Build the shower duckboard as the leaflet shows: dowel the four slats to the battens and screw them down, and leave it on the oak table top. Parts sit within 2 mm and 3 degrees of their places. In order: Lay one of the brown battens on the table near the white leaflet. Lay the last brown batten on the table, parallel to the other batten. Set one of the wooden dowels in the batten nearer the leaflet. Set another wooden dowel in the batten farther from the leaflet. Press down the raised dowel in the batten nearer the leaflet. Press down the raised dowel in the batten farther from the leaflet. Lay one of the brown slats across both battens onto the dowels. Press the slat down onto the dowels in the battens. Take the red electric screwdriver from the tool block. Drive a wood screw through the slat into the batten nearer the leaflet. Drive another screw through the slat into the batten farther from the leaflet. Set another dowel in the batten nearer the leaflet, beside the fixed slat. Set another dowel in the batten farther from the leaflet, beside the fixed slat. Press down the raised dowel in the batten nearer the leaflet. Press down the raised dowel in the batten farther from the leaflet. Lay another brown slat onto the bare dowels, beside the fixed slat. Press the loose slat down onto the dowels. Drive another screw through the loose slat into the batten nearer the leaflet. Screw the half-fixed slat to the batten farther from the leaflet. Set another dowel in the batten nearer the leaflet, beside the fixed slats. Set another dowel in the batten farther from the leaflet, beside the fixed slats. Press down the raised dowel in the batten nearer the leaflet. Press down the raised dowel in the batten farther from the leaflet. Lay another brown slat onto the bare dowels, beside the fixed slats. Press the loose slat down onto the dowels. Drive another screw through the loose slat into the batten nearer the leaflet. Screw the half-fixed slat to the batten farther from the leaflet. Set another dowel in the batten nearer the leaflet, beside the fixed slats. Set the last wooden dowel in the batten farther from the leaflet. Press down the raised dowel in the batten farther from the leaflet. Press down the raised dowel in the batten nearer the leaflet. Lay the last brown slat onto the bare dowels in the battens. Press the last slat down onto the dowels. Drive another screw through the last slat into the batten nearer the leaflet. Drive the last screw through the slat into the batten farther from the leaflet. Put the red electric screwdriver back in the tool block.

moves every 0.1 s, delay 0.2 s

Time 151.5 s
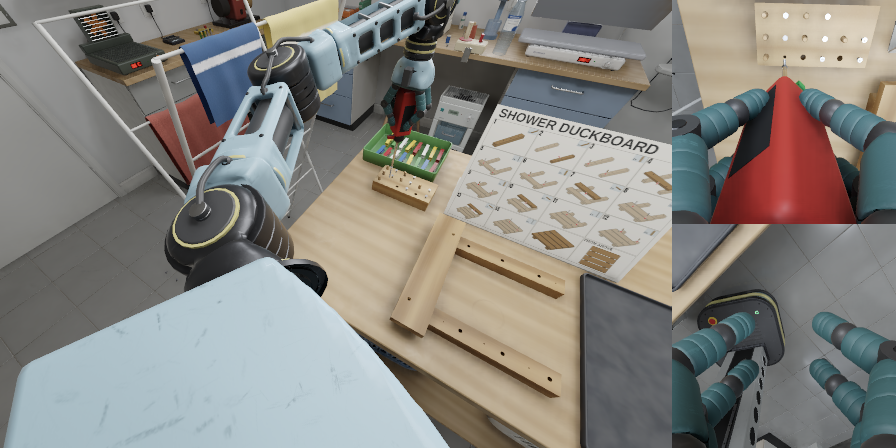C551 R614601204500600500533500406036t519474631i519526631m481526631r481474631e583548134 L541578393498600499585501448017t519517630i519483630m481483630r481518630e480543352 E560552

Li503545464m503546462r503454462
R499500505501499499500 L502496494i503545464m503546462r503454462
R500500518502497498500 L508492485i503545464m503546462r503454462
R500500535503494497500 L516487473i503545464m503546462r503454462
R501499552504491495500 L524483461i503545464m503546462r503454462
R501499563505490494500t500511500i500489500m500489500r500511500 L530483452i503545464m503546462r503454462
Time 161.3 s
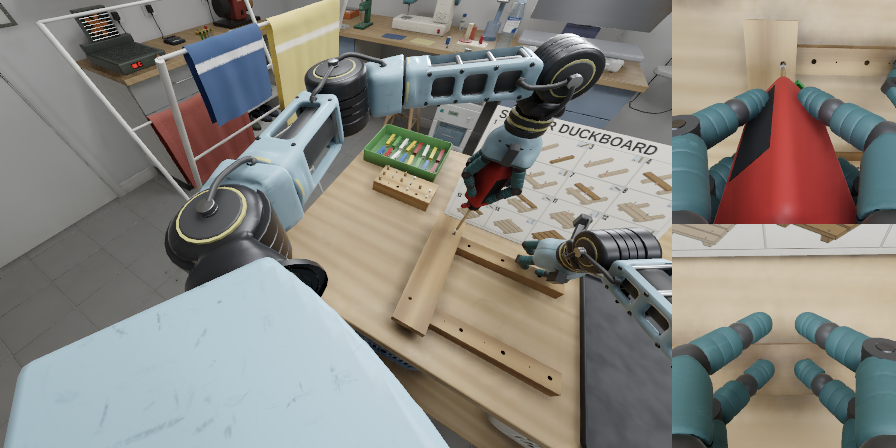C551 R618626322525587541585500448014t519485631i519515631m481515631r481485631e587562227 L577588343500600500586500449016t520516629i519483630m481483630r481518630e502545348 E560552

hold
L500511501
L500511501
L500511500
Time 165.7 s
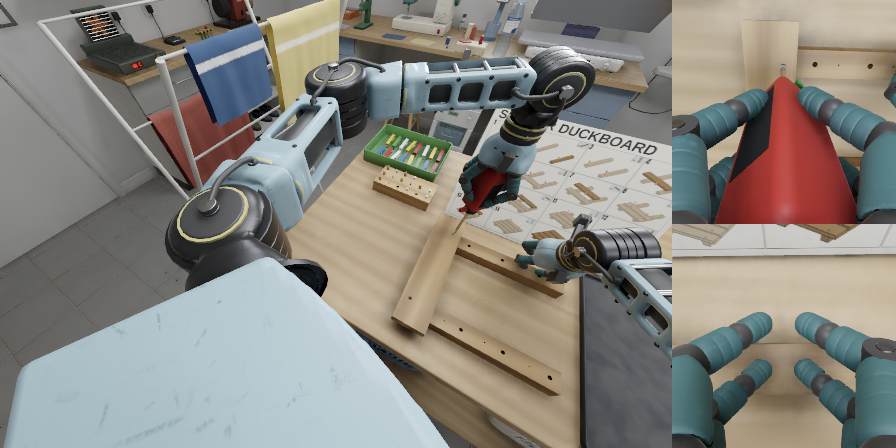C551 R618626322525587541585500448014t519485631i519515631m481515631r481483631e587562227 L577591343500600500586500450016t521515629i519483630m481484629r481518630e502546348 E560552

Rr500497502 L500514501
hold
hold
Rr500497501 L501514501
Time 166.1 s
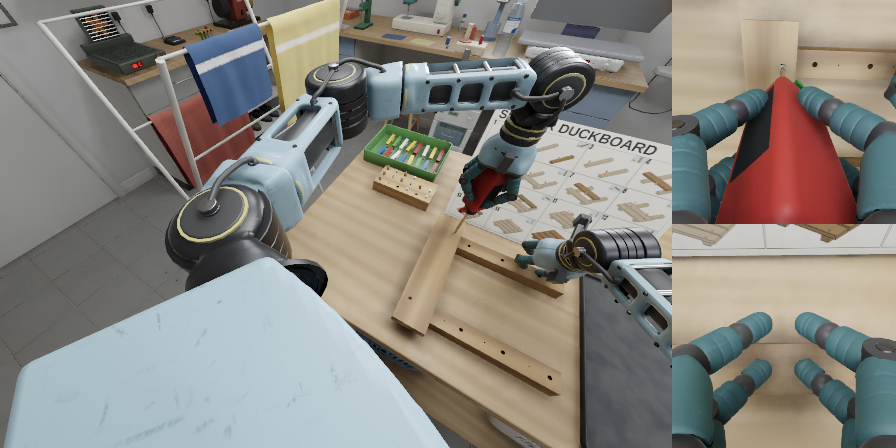C551 R618626322525587541585500448014t519485631i519515631m481516631r481484631e587562227 L577591343500600500587500450016t521515629i519483630m481484629r481518630e502546349 E560552

hold
Rm500505501r500498501 L501514501
L500514501
Rm500504501 L500514501
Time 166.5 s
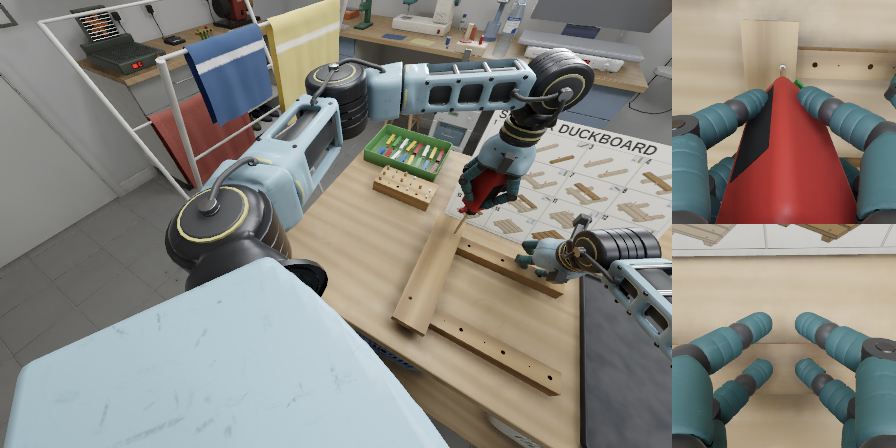C551 R618626322525587541585500448014t519485631i519515631m481516631r481484631e587562227 L577592343500600500587500450016t521515629i519483630m481484629r481518630e502547349 E560552

L500515500
Rr500498501
hold
Rm500503501 L501514501
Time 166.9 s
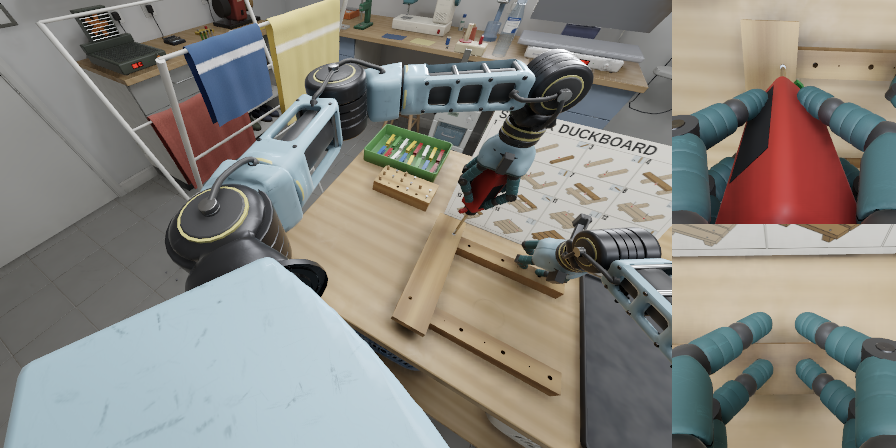C551 R618626322525587541585500448014t519485631i519515631m481516631r481484631e587562227 L577592343500600500587500450016t521515629i519483630m481484629r481518630e502547349 E560552

hold
hold
R501495499t500498500i500502500m500504501r500497500 L500505501
R500485497 L500497502
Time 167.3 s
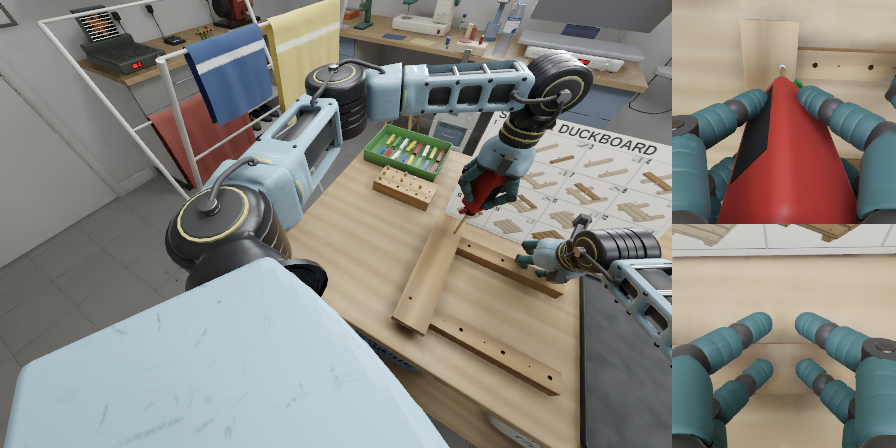C551 R618626322525587541585500448014t519485631i519515631m481516631r481484631e587562227 L577592343500600500587500450016t521515629i519483629m481484629r481518630e502547349 E560552

R500474492499501501500m500502500 L498487504
R498469482498503502500m500498499r500501500 L493478508
R497467464497506503500 L483478521e487489504
R496466448496509505500t500501499m500497499r500502499 L475485536
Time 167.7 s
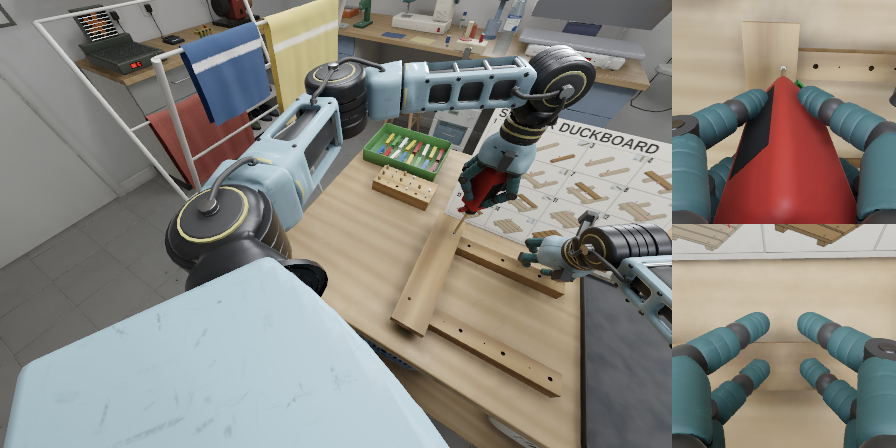C551 R617620320525588540585500447017t519483631i519517631m481519632r481482631e589557221 L575590343499600499586500449016t521515629i519483629m481484629r481518630e499545347 E560552

R497466437495511506500t500506498i500493498m500491497r500508497 L469494550500501499500
R498468433494512508500t500501500i500499500m500499500r500502500 L467497557
R498472430494512508500t500505498i500491497m500491497r500510497 L467499559
R498476427493512508500t500498501i500501501m500502501r500498501 L468499557
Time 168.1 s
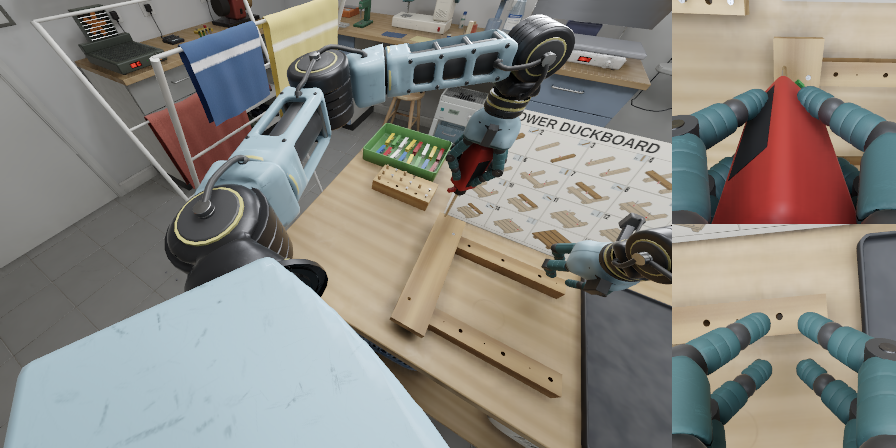C551 R616608303524591534579502438012t519486630i519514630m481514630r481486630e599548205 L567585357500600499586499448016t521515629i519483630m481484629r481518630e491544350 E560552

R498483424493512508500i500502501 L471499549501500499500
R498490422493513509500 L475499540
R498496422493513509500e500495444 L482500529
R498498422493513508500e495495442 L488501519
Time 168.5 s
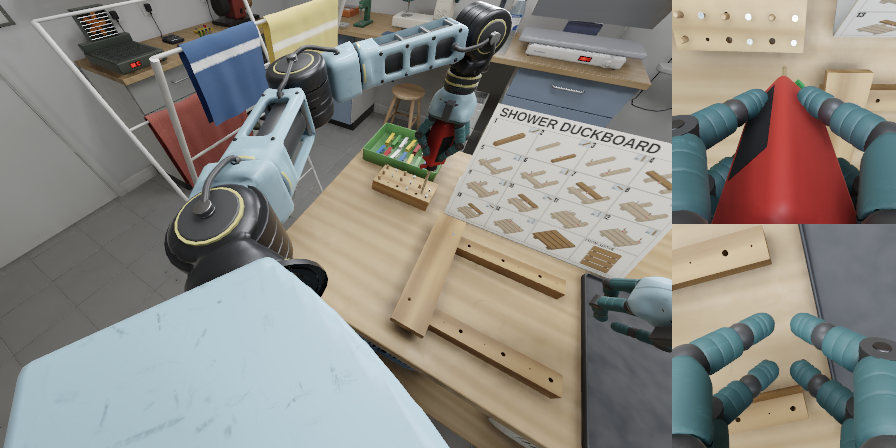C551 R616601281521594526570504429011t519486631i519513630m481513630r481487630e602544189 L558585374501600498585498448016t521515629i519483630m481484629r481518630e486544351 E560552

R498500422493512508500 L494501509
R498500422493512508500 L497500503500500500500t497470482i500545466r500455465
R498501421493512509500
R498500422493513508500
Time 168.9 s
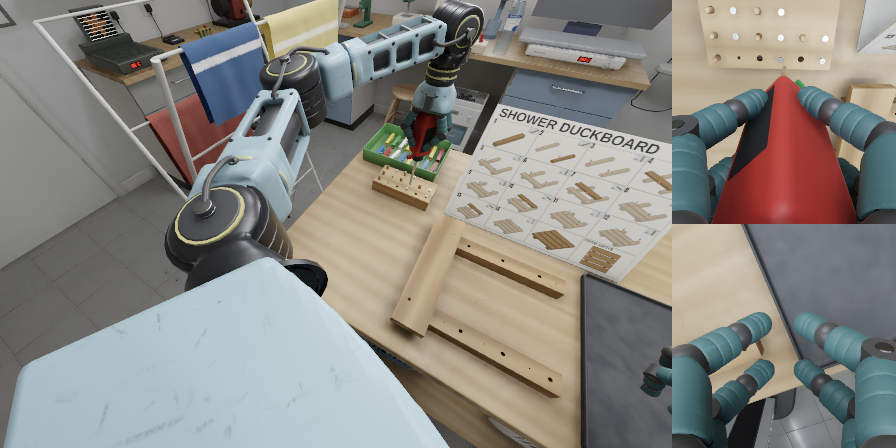C551 R615600251515598516556505417014t519485631i519515631m481515631r481485631e600543162 L553586383501600498585498448016t521515629i519483630m481484629r481518630e484545351 E560552

R498500422493513508500
R497500425493512508500
R498501433493510507500
R498501443494509506500
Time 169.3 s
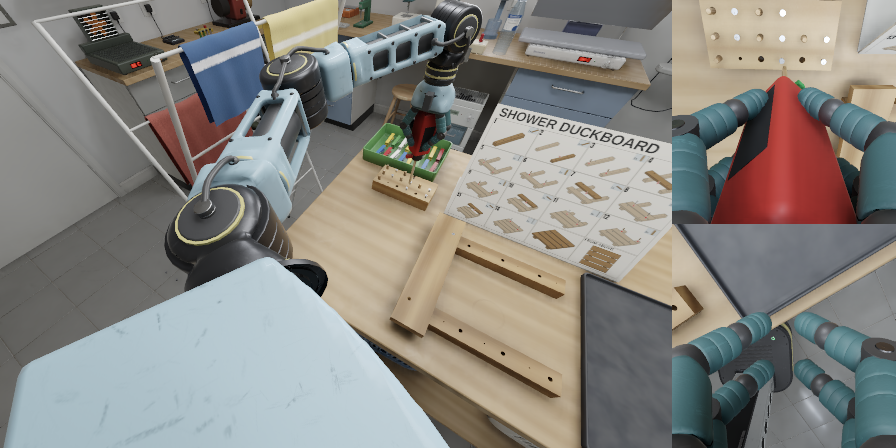C551 R615600227509599509544504410014t519485631i519515631m481515631r481485631e593545147 L553586384501600498585498448017t520516629i519483630m481483630r481518630e484545352 E560552

R499500457495507505500
R498500469497505504500
R499500482
hold
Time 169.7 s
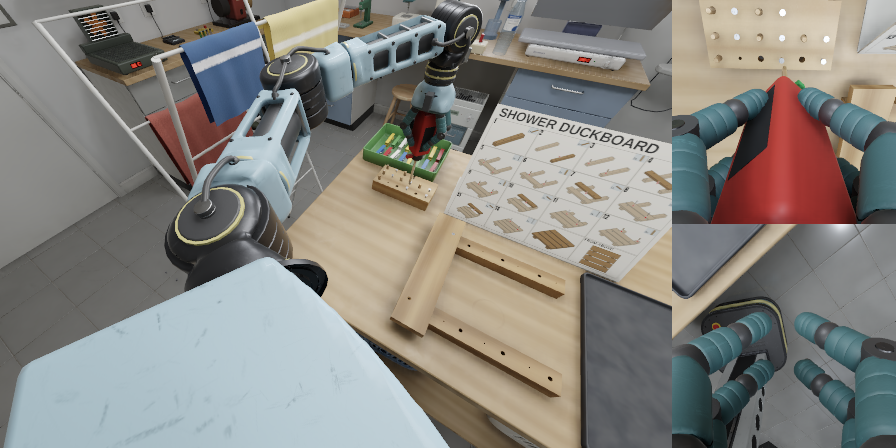C551 R614600207502600502534501406014t519485631i519515631m481515631r481485631e584548134 L553586384501600498585498448017t520516629i519483630m481483630r481518630e484545352 E560552

R499500497499500500500
hold
hold
hold
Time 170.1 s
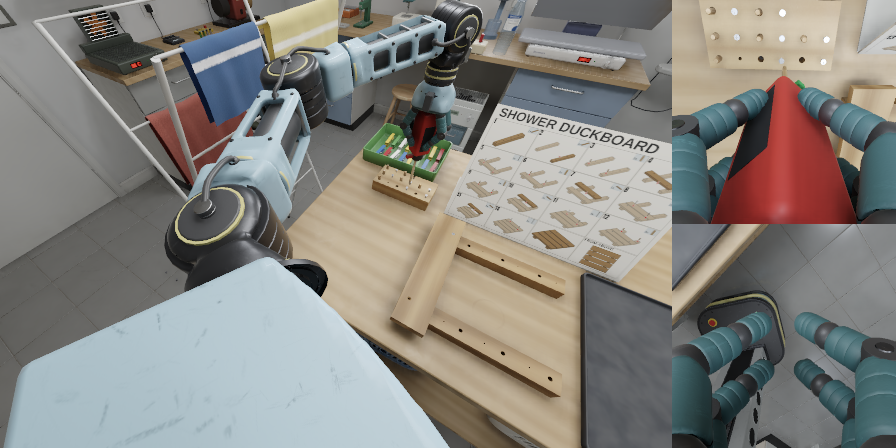C551 R614600202500600501532500405014t519485631i519515631m481515631r481485631e582549132 L553586384501600498585498448017t520516629i519483630m481483630r481518630e484545352 E560552

hold
hold
L498498498
hold
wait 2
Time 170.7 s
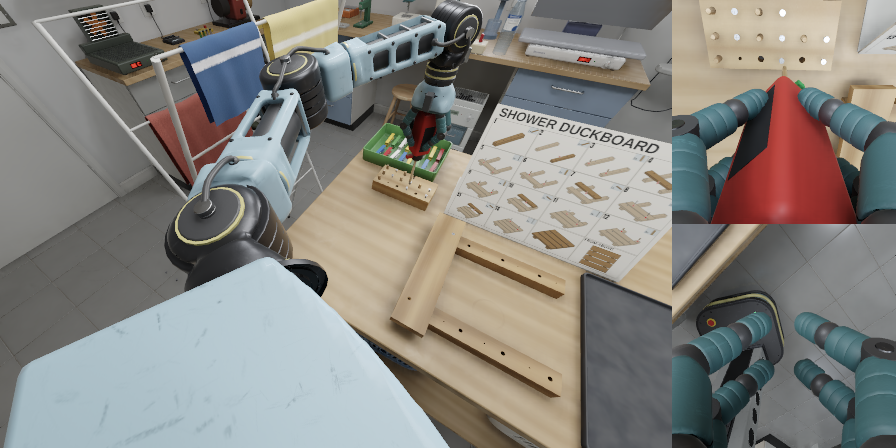C551 R614600202500600500532500405014t519485631i519515631m481515631r481485631e582549132 L553586384501600498585498448017t520516629i519483630m481483630r481518630e484545352 E560552

L500503500501500501500
L501507502501500502500
L501509502501500502500
L500507501t499469481i499545466m499545464r499455466
L499506499501500501500
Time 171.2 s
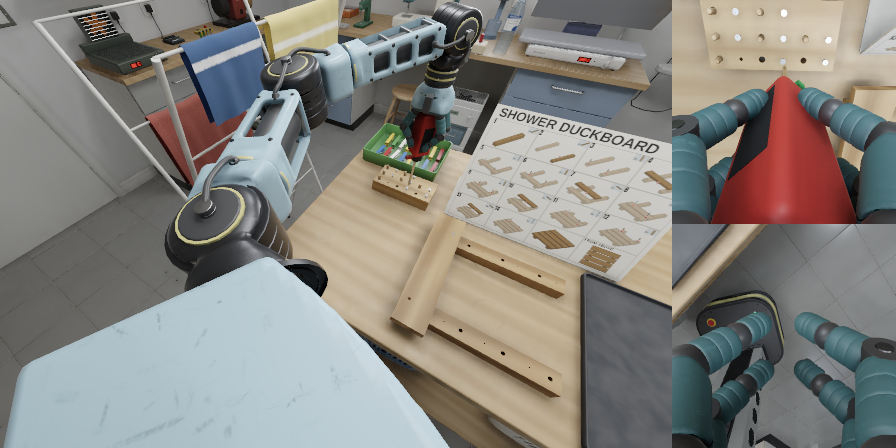C551 R614600202500600500532500405014t519485631i519515631m481515631r481485631e582549132 L553587384500600499585499448017t520516629i519483630m481483630r481518630e484545352 E560552

L499505499
L499505499
L499505499
hold
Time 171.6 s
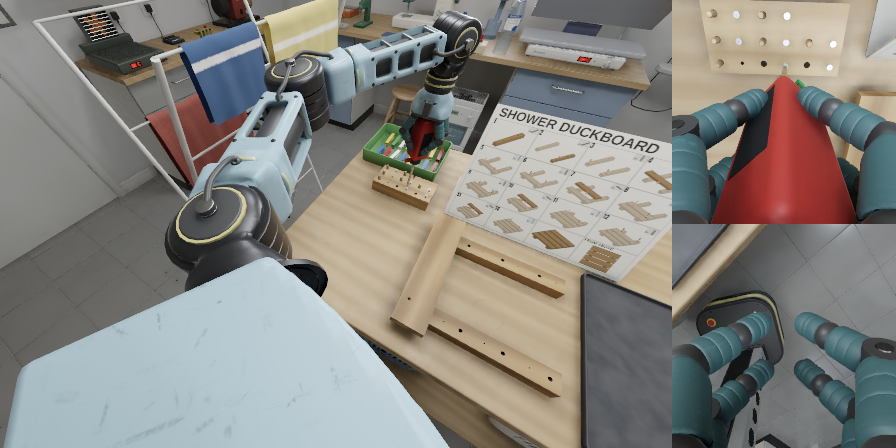C551 R614600202500600500532500405014t519485631i519515631m481515631r481485631e582549132 L553590384499600500585501448016t521515629i519483630m481483630r481518630e485546352 E560552

hold
hold
hold
hold
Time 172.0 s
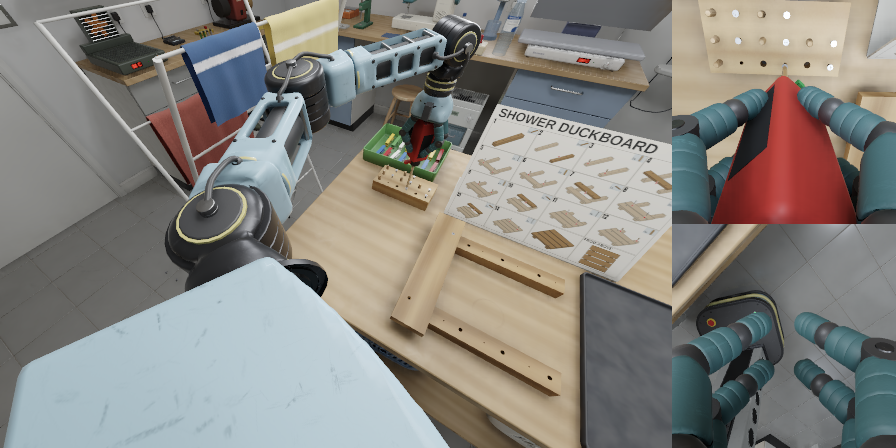C551 R614601202500600500532500405014t519485631i519515631m481515631r481485631e582549133 L553591385499600500585501448016t521515629i519483630m481483630r481518630e485547352 E560552

L498501499
L498495500
L499488500
L499481500
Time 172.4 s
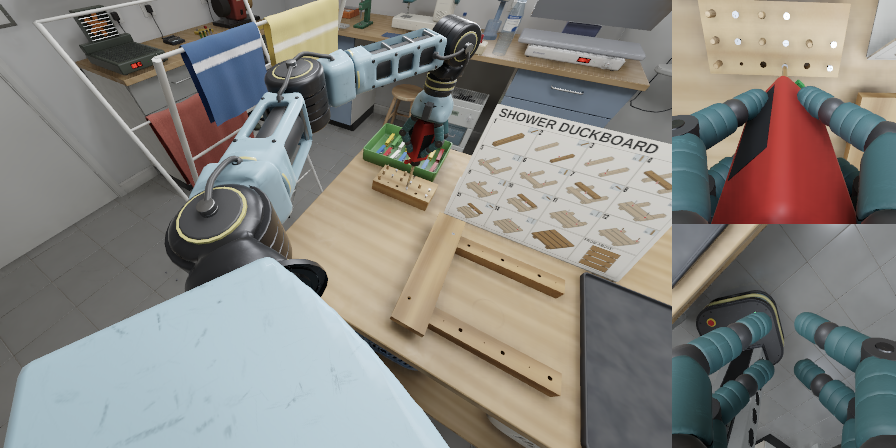C551 R614601202500600500532500405014t519485631i519515631m481515631r481485631e582549133 L553591385499600500585501448016t521515629i519483630m481483630r481518630e485547352 E560552

L499478498
L499477497
L499476498
L499479499
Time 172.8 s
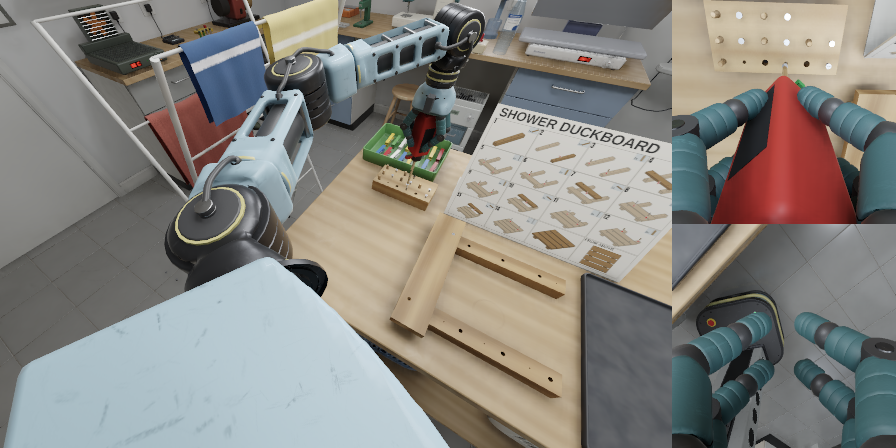C551 R614600202500600500532500405014t519485631i519515631m481515631r481485631e582549132 L553586384498600500585501448016t521515629i519483630m481483630r481518630e486544351 E560552

L499482499
hold
L499494499
L499497499t498470482i499545466m499545464r499455466
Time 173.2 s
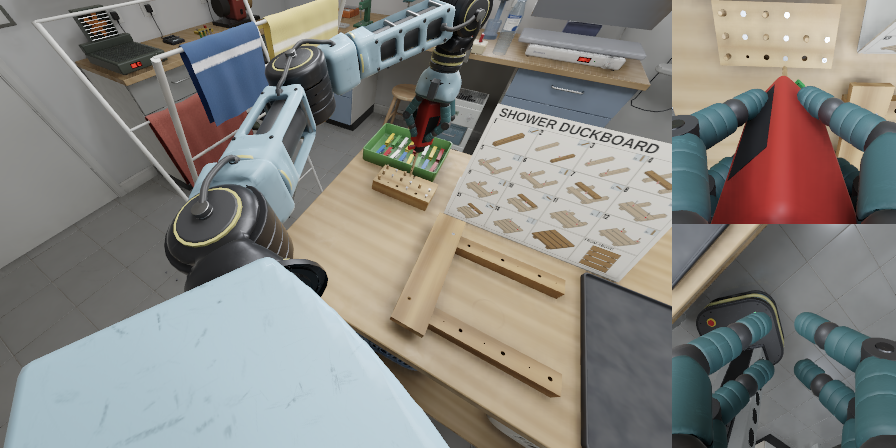C551 R614600202500600500532500405014t519485631i519515631m481515631r481485631e582549132 L553579384499600500585501448016t521515629i519483630m481483630r481518630e487542351 E560552

hold
Li499545466m499545464r499455466
L499500498i499545466m499545464r499455466
L498507498i499545466m499545464r499455466
L498515497499500500500i499545466m499545464r499455466
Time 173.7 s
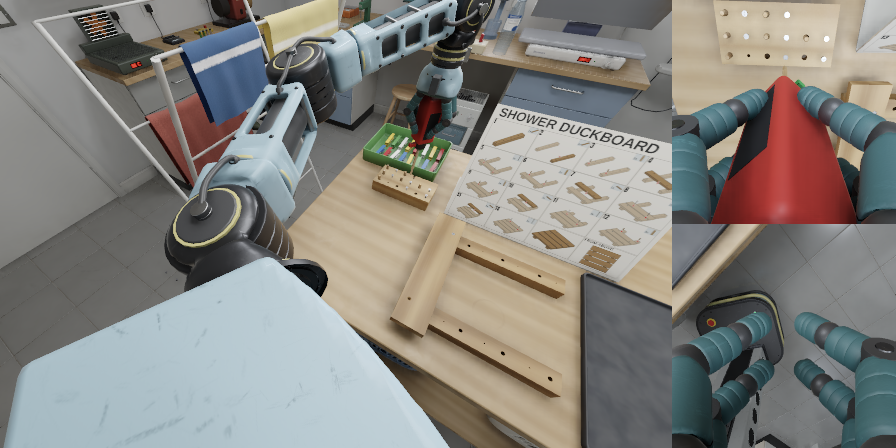C551 R614600202500600500532500405014t519485631i519515631m481515631r481485631e582549132 L553578384498600500585501448017t521515629i519483630m481483630r481518630e487542351 E560552

L498518497i499545466m499545464r499455466
L498516497i499545466m499545464r499455466
L498509498i499545466m499545464r499455466
Li499545466m499545464r499455466
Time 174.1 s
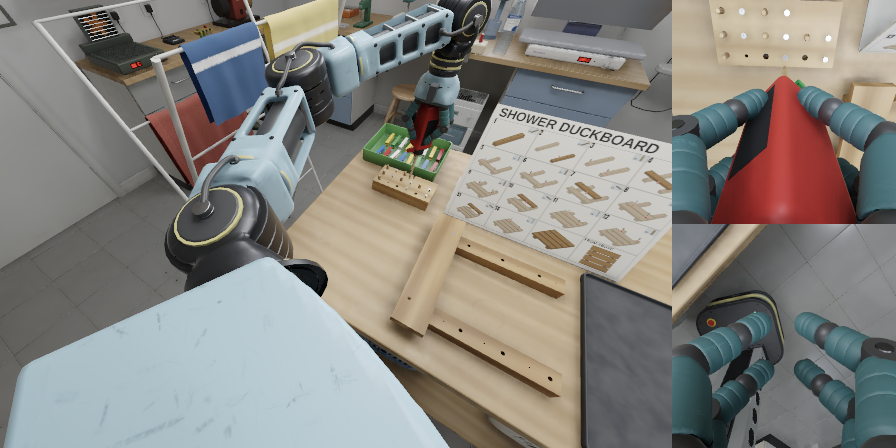C551 R614600202500600500532500405014t519485631i519515631m481515631r481485631e582549132 L553584384498600499585501448017t521515629i519483630m481483630r481518630e486544351 E560552

Li499545466m499545464r499455466
Li499545466m499545464r499455466
Li499545466m499545464r499455466
L499499499i499545467m499545464r499455467
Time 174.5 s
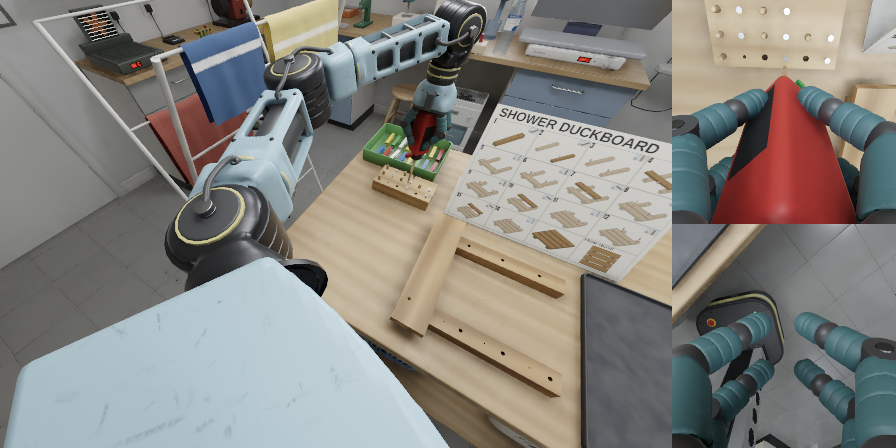C551 R614600202500600500532500405014t519485631i519515631m481515631r481485631e582549132 L552586384498600499585501448017t521515629i519483630m481483630r481518630e485545352 E560552

L500503500500500499500i499545467m499545464r499455467
L500507501i499545466m499545463r499455466
L500509501i499545466m499545463r499455466
L500508500i499545466m499545463r499455466
L500507500i499545466m499545463r498455466
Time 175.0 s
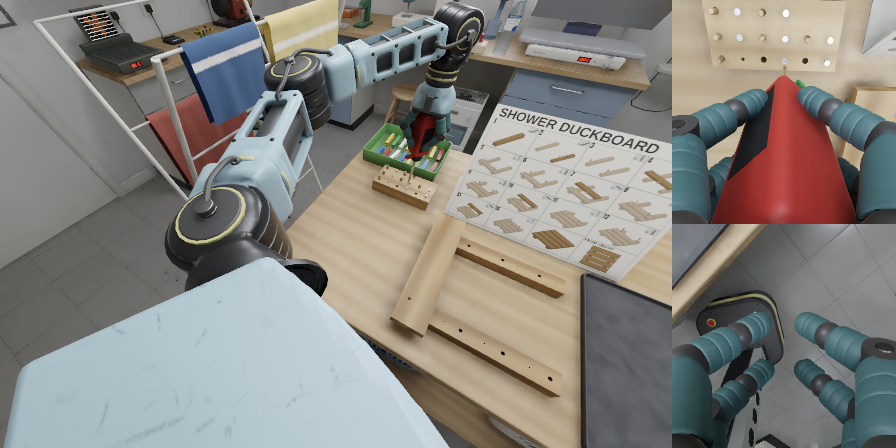C551 R614600202500600500532500405014t519485631i519515631m481515631r481485631e582549132 L553588384499600499585500448017t521515629i519483630m481483630r481518630e485546352 E560552

L500506499i499545466m499545463r498455466
L499505499i499545466m499545463r498455466
L499504499i498545466m499545463r498455466
L499504499i498545466m499545463r498455466
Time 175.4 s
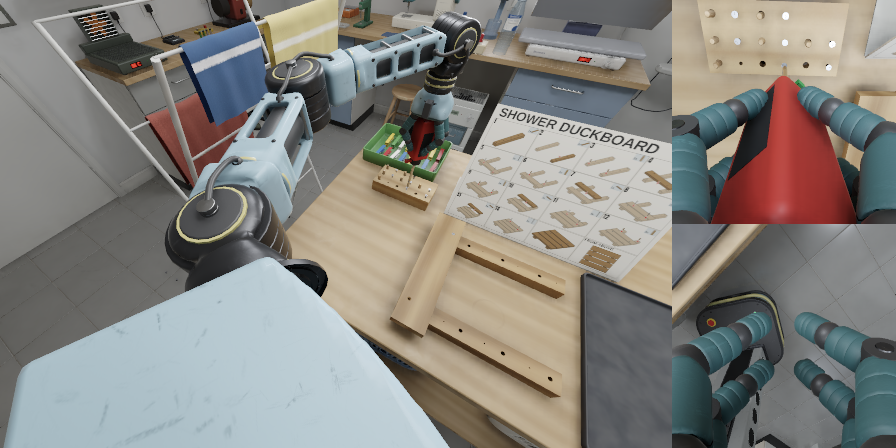C551 R614600202500600500532500405014t519485631i519515631m481515631r481485631e582549132 L553591385499600499585500448017t521515629i519483630m481483630r481518630e485547352 E560552

L499502499i498545466m499545463r498455466
Li498545466m499545463r498455466
Li498545466m499545463r498455466
L499502500500500500500i498545466m499545463r498455466
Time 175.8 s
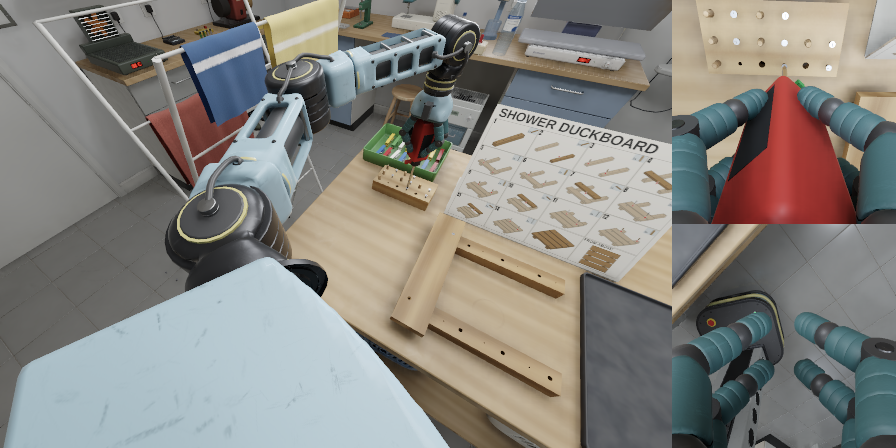C551 R614601202500600500532500405014t519485631i519515631m481515631r481485631e582549133 L553591385499600499585500448017t521515629i519483630m481483630r481518630e485547352 E560552

L499501500i498545466m499545463r498455466
L499495499i498545466m499545463r498455466
L499488499i498545466m498545463r498455467
L499482499i498545466m498545463r498455467e504489499
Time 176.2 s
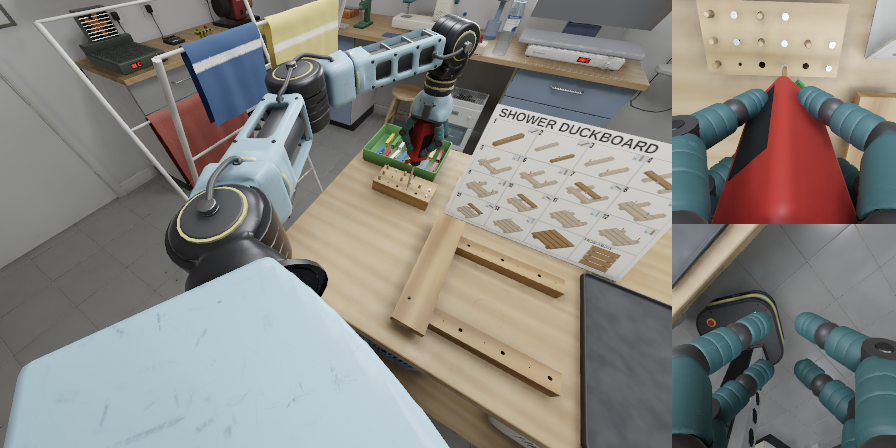C551 R614601202500600500532500405014t519485631i519515631m481515631r481485631e582549133 L553591385499600499585500448017t521515629i519483630m481483630r481518630e485547352 E560552

L498478499i498545466m498545463r498455467e502489498
L498476498i498545466m498545463r498455467
L498476498i498545466m498545463r498455467
L499479499i498545466m498545463r498455467
